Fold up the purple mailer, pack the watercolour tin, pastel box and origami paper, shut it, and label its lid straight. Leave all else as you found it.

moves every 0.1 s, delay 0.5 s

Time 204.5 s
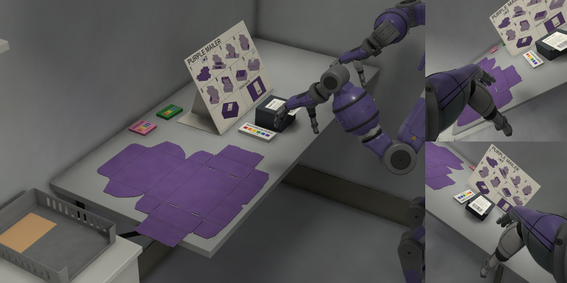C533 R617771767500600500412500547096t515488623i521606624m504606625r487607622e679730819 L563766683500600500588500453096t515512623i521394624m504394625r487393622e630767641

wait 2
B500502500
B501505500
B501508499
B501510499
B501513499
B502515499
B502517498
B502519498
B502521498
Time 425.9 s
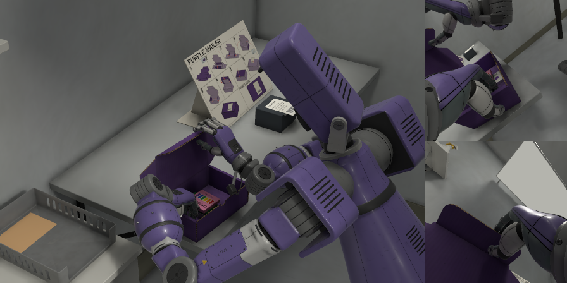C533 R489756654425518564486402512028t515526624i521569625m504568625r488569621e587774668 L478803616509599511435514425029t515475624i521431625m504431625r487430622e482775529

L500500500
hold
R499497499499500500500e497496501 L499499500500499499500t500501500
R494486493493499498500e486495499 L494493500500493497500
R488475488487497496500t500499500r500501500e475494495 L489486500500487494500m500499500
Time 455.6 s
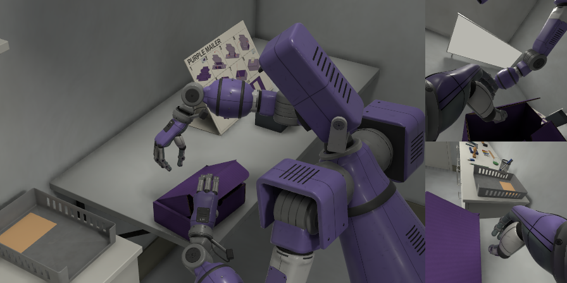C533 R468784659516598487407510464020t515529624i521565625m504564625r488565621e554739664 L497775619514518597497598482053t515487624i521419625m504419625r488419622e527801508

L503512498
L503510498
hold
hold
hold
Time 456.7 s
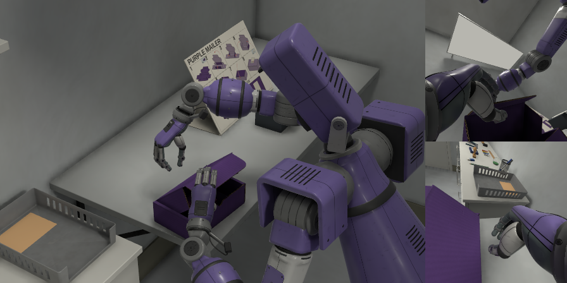C533 R468784659516598487407510464020t515529624i521564625m504564625r488565621e554739664 L497773619514518597497598483053t515487624i521419625m504419625r488419622e527801508

L498495501489514493500i500498500m500498500r500498500e467485498
L498494502488512493500t500502500i500498500m500498500r500498500
L498494502487511493500t500502500i500498500m500498500r500498500
L497494503486510493500t500502500i500498500m500498500r500498500
L497495503485508493500t500503500i500498500m500497500r500497500
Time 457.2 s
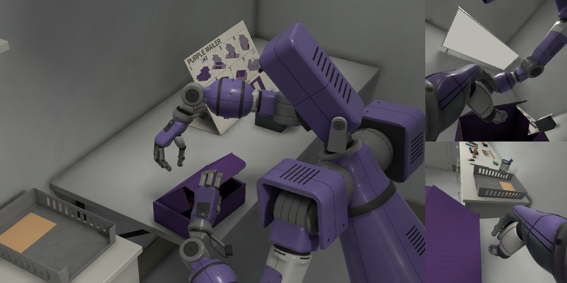C533 R468784659516598487407510464020t515529624i521565625m504564625r488565621e554739664 L501773615534525591502596473057t515489624i521417625m504417625r488417622e518796503

L497495504484506493500i500498500
L497495504483505493500t500503500i500497500m500497500r500497500
L497494505483504492500
L496495505483502492500t500503500i500497500m500497500r500497500e474470500
Ri500501500r500499500 L495495505483500492500e476469501
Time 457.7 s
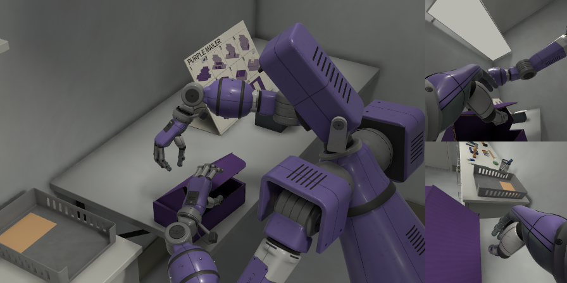C533 R468784659516598487407511464020t515529624i521564625m504564625r488565621e554739664 L501771616553538576505588452063t515492624i521414625m504414625r488414622e500785502

R500501500t501504500i499498500m500499500 L494496506483498493500t500504500i500497500m500497500r500497500e479470501
R499503499t500501500i500499500m500498500r500498500 L494496507484497492500t500502500
R499507498t501504500i500498500m500499500r500497500 L493496507484495492500t500504500i500496500m500497500r500497500
R498511498t501513496i500493498m500496499r500495500 L491497507484494492500t500502500i500498500
R496514497t500503500i500496500m500496500 L490498506485493493500t500503500i500497500m500497500r500497500
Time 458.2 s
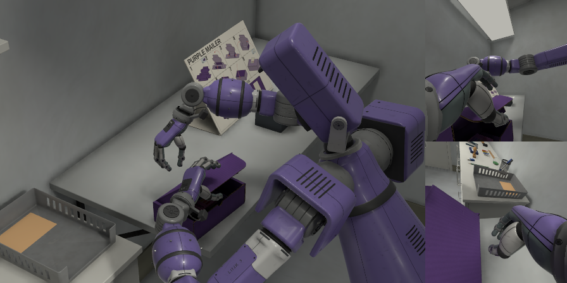C533 R468784659516598487407511464020t515529624i521565625m504564625r488565621e554739664 L499769618564552556513565425071t515496624i521410625m504410625r487410622e486770503

R494516496t500500501m500496500r500495500 L489499506485492493500t500502500
R492520494t499497502i500499501m500496500 L489500506486490492500t500503500i500497500m500497500r500497500
R491524492t500501501i500497500m500496500r500495500 L488501506487489492500
R493526489t500503500i500496500m500496500r500495500 L488502505488488492500m500498500r500498500
R497525488t500504500i500496500m500496500r500495500 L489503504489487493500t500501500i500499500
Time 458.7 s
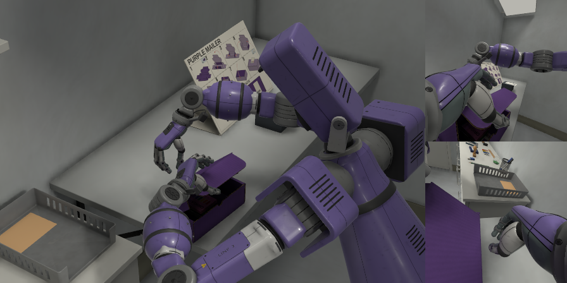C533 R468788658516598487407511465007t516538622i521560624m504561625r488560621e553741663 L496768621568557546526541412079t515500624i521406625m504407625r487406622e478758505

R502520491t500504500i500496500m500496500 L490504504490486493500m500499500r500499500
R505513493t500504500i500495500m500496500 L490505504490486492500t500501500e496488502
R504506497500501500500i500497500m501500500 L491506504491485492500
Rt501511496i499494498m500497499 L491507504492485493500
Rt503523490i499487494m500493497 L491508504493484493500
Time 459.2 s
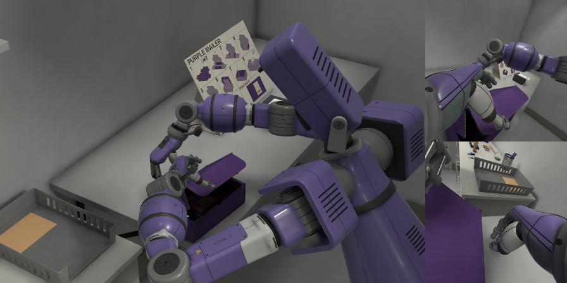C533 R464801653516598487407511464002t515538624i521556625m504554625r488553622e550746657 L489768624567558546549512414086t515503624i521403625m504403625r487402622e474749507

Rt503526488i499485493m500492497 L492508504494485493500
Rt502516493i499490495m501496498 L495505503496490495500
Rt501506498i497495498m501499500
Rt500497501i497499500m500501500
Ri499498500
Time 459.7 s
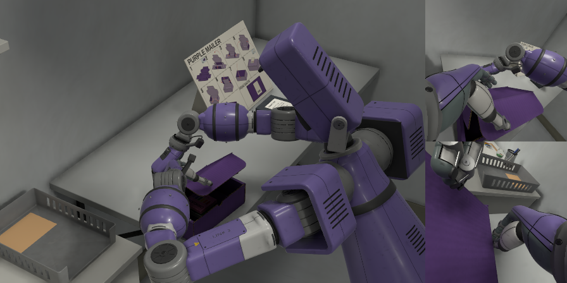C533 R465804652516598487407511465000t515544623i521552625m504550624r488551622e552749658 L484772627561557554570491430087t515504624i521402625m504403625r487402622e473746508

Rt500498500 L500501500t500497500i500502500m500502500r500502500
L501503499501500502500t500494501
Ri500498499 L503506498502500503500t500497500m500502500
L504507497503500503500t500496500i500502500r500503500
Rm500500501 L504508497503500503500t500488501i500507501m500504500r500505500
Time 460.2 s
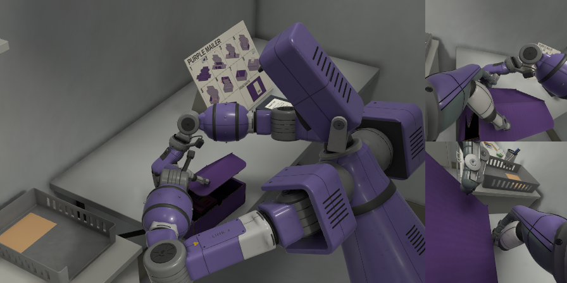C533 R465804652516598487407511465000t514546623i522553626m504550625r488551622e552749658 L483773628559557557576486436087t515504624i521402625m504403625r487402622e473747509

L503508498505500506500t501475500i499514501m500508500r500505500
L503508498507500508500t501473498i499516500m500510500r500504500
L502508498509500511500t500483498i500509500r500503500
L501509498510500512500t499489497i500508498m500509499
L501510499511500513500t498488497i500509498m500511499
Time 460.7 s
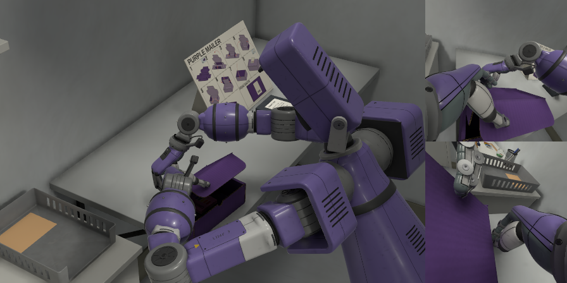C533 R465804652516598487407511465000t514545623i522553626m504550625r488551622e552749658 L484776626556557560576493436072t516494625i521409626m504407625r488407622e474748507

Rt501504498i499496498m500499499 L502510499511500514500m500510499
Rt502513494i499491496m500496497 L501509499511500513500t497496499i500501500m500505500r500503500
Rt502512495m500497498 L500508500510500512500t497504501i500495501m500502501r500507500
Ri498491497 L499507500509499510500t497512501i501490501m500497501r500508500
Rt502512495i497490496m501497498 L498506501508499509500t496508501i501495501m500499501r500509500
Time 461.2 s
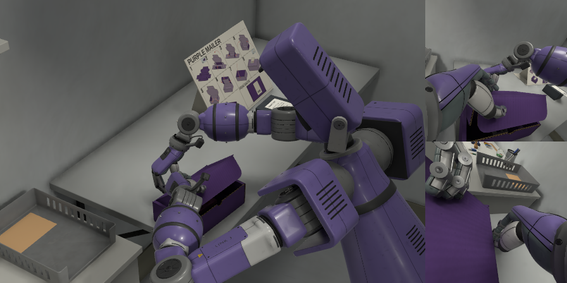C533 R465804652516598487407511465000t514545623i522553626m504550625r488551622e552749658 L485780626544556570575520437037t518476623i520428624m504420625r488410621e478755502

Rt503515494i497488495m501495498 L498505502507499509500t496505500m500499500r500505500
Rt504519491i498485493m501494497 L498504502507500509500t497500500i500503500m500503500r500502500
Rt504520491 L497505502507500508500t498491499i499504499m500502499r500505500
Rt505521489i498484492m501493496 L497505502507499508500t499479497i499509498m500505498r500506500
Rt505523487i497482491m501492495 Lt499468493i499513497m500507498
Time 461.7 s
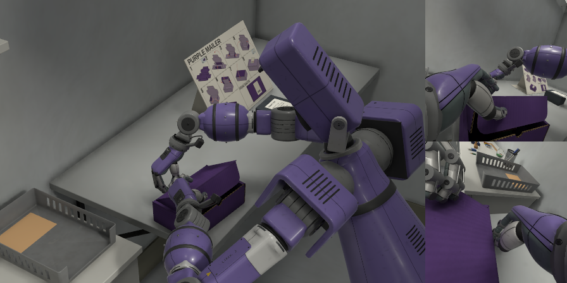C533 R465804652516598487407511465000t514547621i522552625m503550624r488551622e551749658 L485783626535552578569542441051t518486624i521421625m504421626r488419622e487768499

Rt505526485i497481490m501491495 Lt499471493i500512498
Ri498480490 Lt495508502i501493502m500497502r500498500
R500501499t507526485i499479490 Lt494516503i501489503r500499500
Lt494517503i500489502
Rm503490495 L498501501t494510500i500497500m500499500
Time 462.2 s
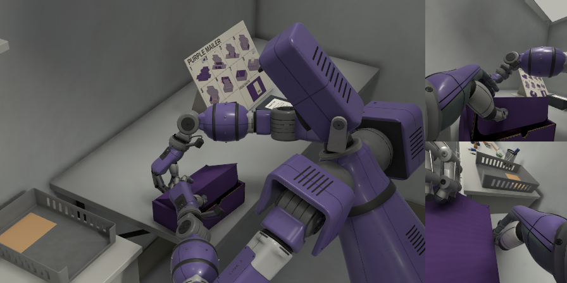C533 R465804652516598487407511465000t513550621i521552625m503550625r488551622e551749658 L485784626528547584563557447031t520475623i520431624m504427624r488426622e494777499

Rt506523487i497481491
Ri497482491m503491496 Lt495500499
Rt506520489i497483492m503492496 Lt495497500
Rt505518491i497485493m503493496 Lt495495500
Rm502492496 Lt496494500
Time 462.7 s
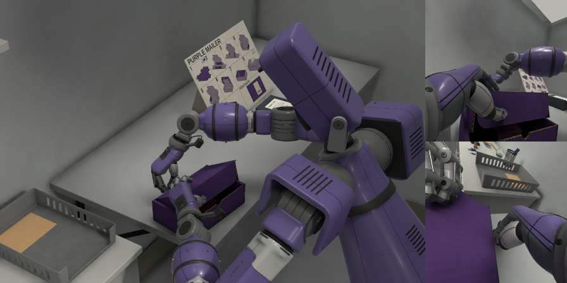C533 R465804652516598487407511465000t513552621i522550625m502550625r488551621e551749658 L484784626528547584563557447050t516489625i521423626m504424626r488423622e494777500

Rt503513493i497489495m501494497 Lt496493499
Rt501505497i497494498m500496499 Lt497492499
Rt500498499i497498499m499498499 Lt497491499
Rt499495501i499500500m499500500 Lt498492499
Rt500496500 Lt499495500i500501500m500501500r500501500
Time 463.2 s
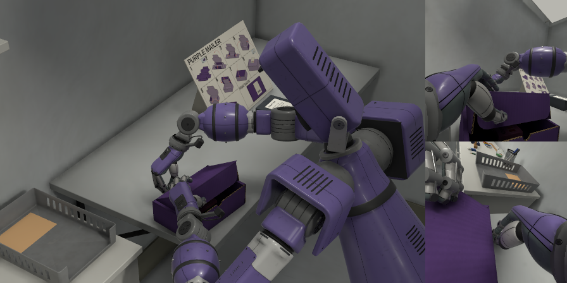C533 R465804652516598487407511465000t515551621i525550625m504550625r488551621e551749658 L484784626528547584563557447050t514489625i521424625m504424626r488423622e494777500

Ri500499500 Lt501494500i500503500m500502500r500507500
Rt500497500 L499501501501500502500t502490499i500506499m500503499r500502500
L499505501505501506500t502483497i500509498m500505498r500503499
L499510500508502509500t502480496i500509498r500504499
Rt499498501 L500515499507502508500t501485497i500505499r500504499
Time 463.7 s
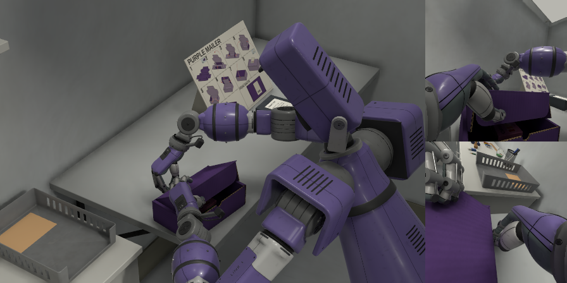C533 R465804652516598487407511465000t514548621i523551626m503550625r488551621e551749658 L484784626528547584563557447045t514485624i521424625m504425626r488423622e494777500

L501515498505501506500t500489498i500505499m500507499
Rt499497501i501500500 L500511498t499495499i499503500m500504500r500501500
Lt499498500i499500501m500503501
Lt499499500i500498501m500502501
Lt499500500m500501500r499500500
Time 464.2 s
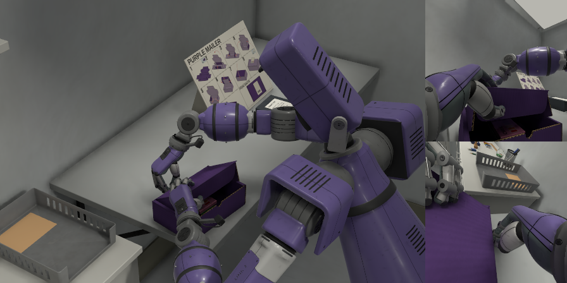C533 R465804652516598487407511465000t513547621i523551626m503549625r488551621e551749658 L485787626525542587554569451030t516475623i521432624m504428624r488425621e500784500

L499502501t499501500i500498500
Rt499497500
Lt498500500
Rm499502501 Li500499500
hold
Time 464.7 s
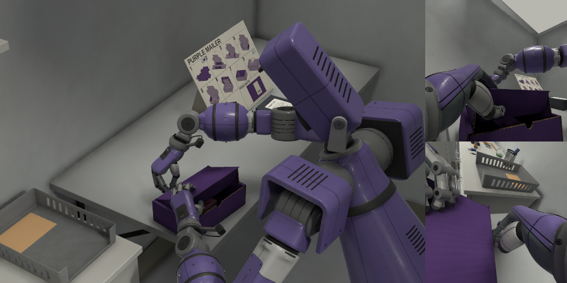C533 R465804652516598487407511465000t514547621i524551626m503549625r488551621e551749658 L485789626524541588553570453033t516478624i521432625m504429625r488424622e503786501

Lm499500500
Rt500499501 L500503499498500498500t499499500
Ri499500500m501500500 L501506496494501493500t500499500m501500500
Rt500504499i499497499m501498499 L502508495490502489500t500501500i500499500m501500500r500499500
Rt500500501i499499500m501499500 L502508495489501488500i500498500m500499500r500499500
L502508496490500489500i500499500r500502500
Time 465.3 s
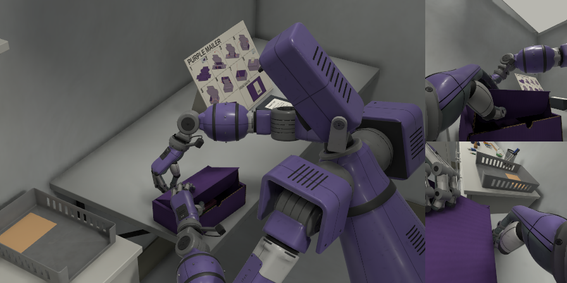C533 R465804652516598487407511465000t513545620i524551626m502551626r488551621e551749658 L485789626525541588553570452036t516481624i521430625m504429625r487424622e503786501

L501506497491500490500t500498500i500498500r499502500
Rm500499499 L501505498492500491500t500502499i500493500m500494499r499499500
L501505498492500491500t499506500i500489501m500491500r499497499
L502504498492500492500t499503499i500494500m500494500r499500499
L501504498493500492500t499506500i500493500m500493500r498496500
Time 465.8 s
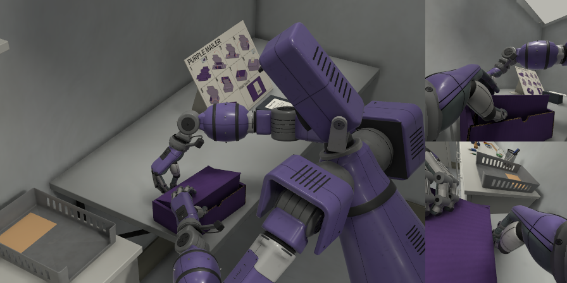C533 R465804652516598487407511465000t513545622i523551626m503551626r488551622e551749658 L487792623533549581562553442044t516486625i521428625m504426625r488418622e495777498

L501506498493500492500t499502500m500496500r498499500e487483503
L501507498493500493500t499505500i500493500m500494500r498495500e488484503
L501507499494500494500t500502500i500497500m500497500r498499500e490487503
Rm501498499 L501507499495500494500t500504500i500495500m500495500r498496500e492489503
L501507499495499495500i500496500r497497501
